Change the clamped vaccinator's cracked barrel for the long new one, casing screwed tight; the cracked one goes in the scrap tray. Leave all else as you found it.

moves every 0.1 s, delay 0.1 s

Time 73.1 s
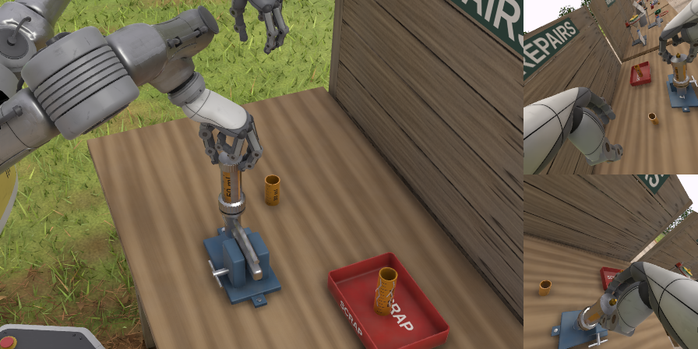C541 R488701494500600501591501459033t514526634i526575635m507575635r489546560e450615429 L500684566500600500416500554048t513481634i525417636m507417635r489457571e410659628

R499499500499553500500t502532489
R499499500499553500500t502532489
R499499499500552500500t502532489
R499499499500552500500t502532489
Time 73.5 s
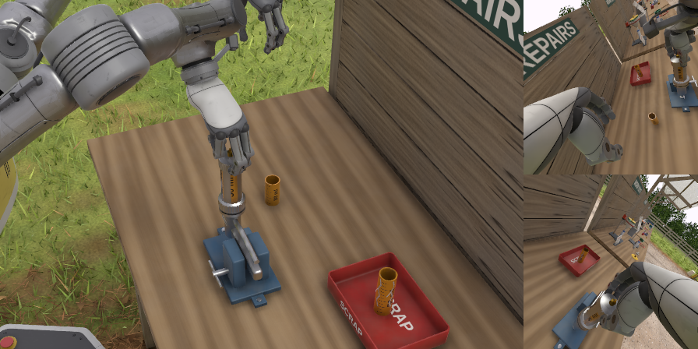C541 R488701494500600500535500406033t514526634i526575635m507575635r489546560e452621444 L499684566500600500416500554048t513481634i525417636m507417635r489457571e410659628

R498499499500552500500t502532489e510527519
R498499499500544500500t502532489
R499499499500525501500t502532489
Rt502532489
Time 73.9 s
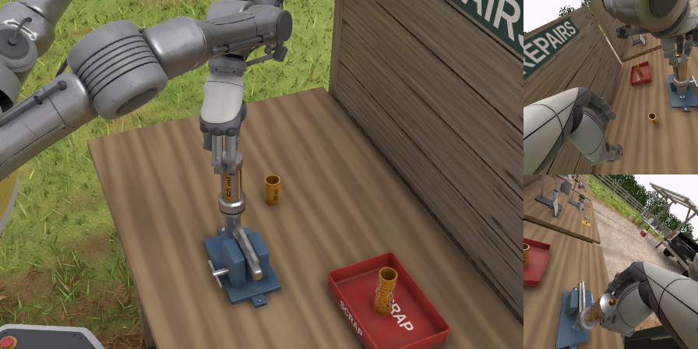C541 R488702494500600500469500405033t514526634i526575635m507575635r489546560e455629449 L500684566500600500416500554048t513481634i525417636m507417635r489457571e410659628

R498498499500501500500t502532489
Rt502532489
Rt502532489
Rt501520495i498490498m500491497
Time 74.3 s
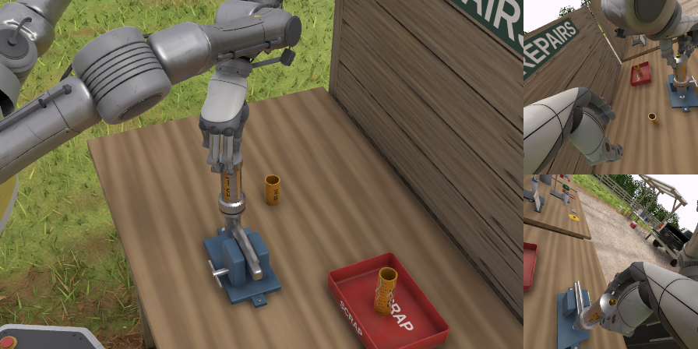C541 R488702494500600499467499406033t514526634i526575635m507575635r489546560e455630449 L500684566500600500416500554048t513481634i525417636m507417635r489457571e410659628

R498499498500499500500t500503500i500498500m500498500
R498498498500495500500t500499500i500501500m500501500
R499498499500488500500
R499499499500478500500i500501500m500501500
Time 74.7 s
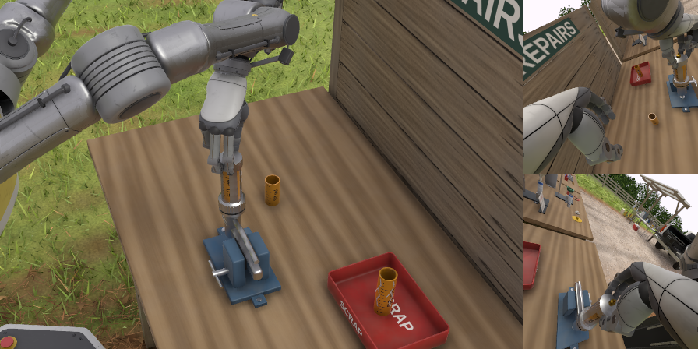C541 R488701494500600499475499403038t514523634i526577635m507576635r489546560e455628449 L500684566500600500416500554048t513481634i525417636m507417635r489457571e410659628

R499499499501464500500t500500499i500501500m500501500
R498499499501453500500t500497500i500504500m500504500e490477489
R498499498500449499500t499494500i500507500m500507500r500498504
R498498499500449499500t499496500i500505500m500505500r500497507
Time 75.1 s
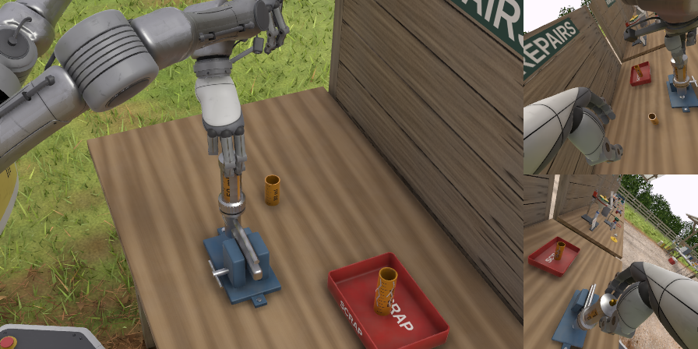C541 R488701494500600500538500407045t514520634i526581636m507581635r489546561e451619443 L499684566500600500416500554048t513481634i525417636m507417635r489457571e410659628

R499498499500449500500t500499500i499501500m500501500r500497507
R500499499500449500500r500499506
R499499498500449500500r500500504
R499499499501449500500r500501503e503499453
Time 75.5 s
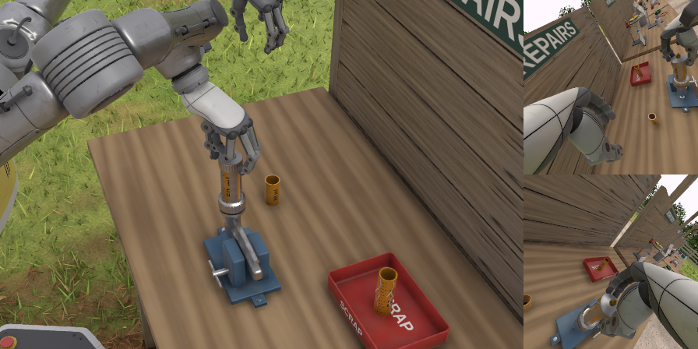C541 R488701494500600499588500452047t513519634i525583636m507582635r489543569e450615432 L500684566500600500416500554048t513481634i525417636m507417635r489457571e410659628

R499499499501450500500
R499499498501450500500r500500501
R499500498501449501500
R500500498501449501500
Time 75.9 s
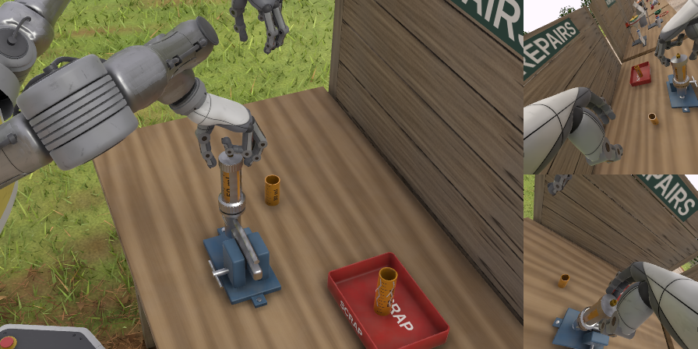C541 R488701495500600499593500536047t513519634i525582636m507582635r489543571e452620405 L499684566500600500416500554048t513481634i525417636m507417635r489457571e410659628

R500500498501450501500
R501499498502457501500
R501499498502476501500
R500500499
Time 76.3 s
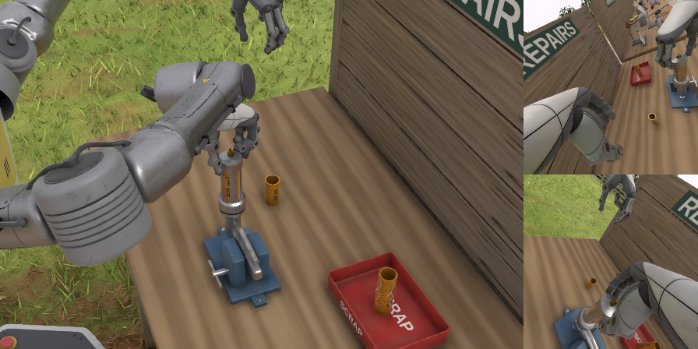C541 R488701494501600500558500582047t513519634i525582636m507582635r489543571e456635390 L500684566500600500416500554048t513481634i525417636m507417635r489457571e409659628

hold
hold
hold
hold
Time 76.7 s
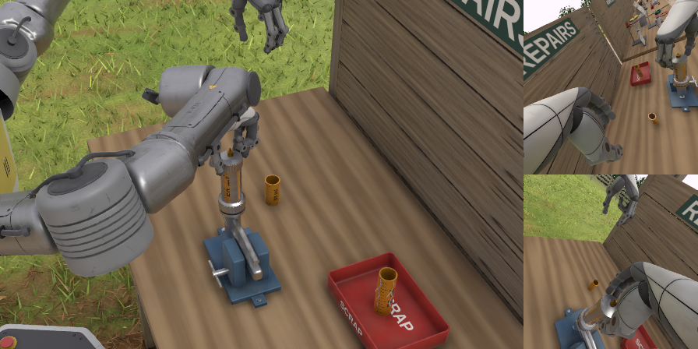C541 R488701494500600500558500582047t513519634i525582636m507582635r489543571e456636390 L499684566500600500416500554048t513481634i525417636m507417635r489457571e409659628

R500500498
hold
hold
R498500499500501500500i500499500m500499500
R499500499500502500500t501504500i500496500m500495500
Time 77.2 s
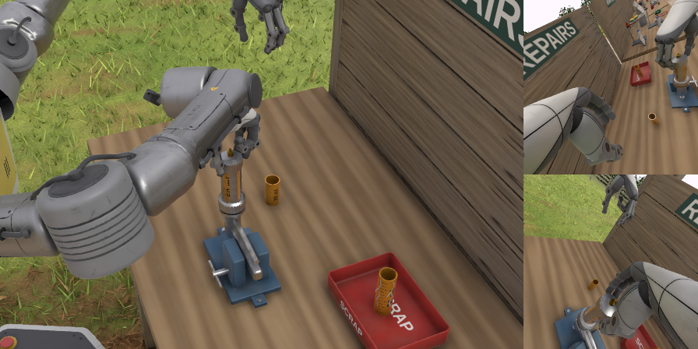C541 R488701494500600500558500582047t513519634i525582636m507582635r489543571e457636390 L500684566500600500416500554048t513481634i525417636m507417635r489457571e409659628

R499499499500503500500t501507500i500492500m500495500
R499499499500504500500t502509500i500495500m500495500
R498500499500509500500t501504500i500495500m500495500
R498500500500517500500t500505499i500496499m500497499
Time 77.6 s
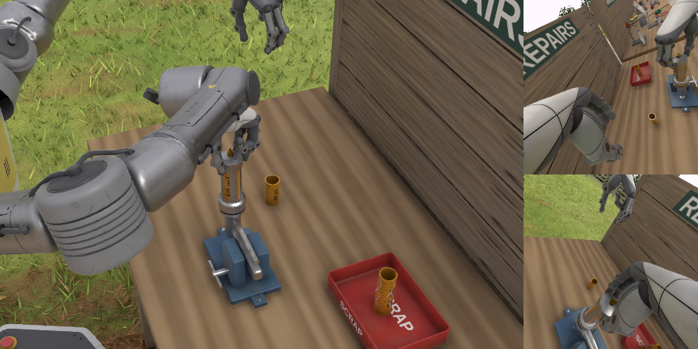C541 R488702494500600500563500578037t514524634i525577636m507577636r489543571e456634391 L500684566500600500416500554048t513481634i525417636m507417635r489457571e409659628

R498500500500532500500t502520495i499488497m499490496r500500498
R498499499499544499500t503534488i498482495m499484493r500500497
R498499499499550499500t504538485i497481494m499482493r500500497
R499498500500552499500t504538486i497479494m500481493r500500497
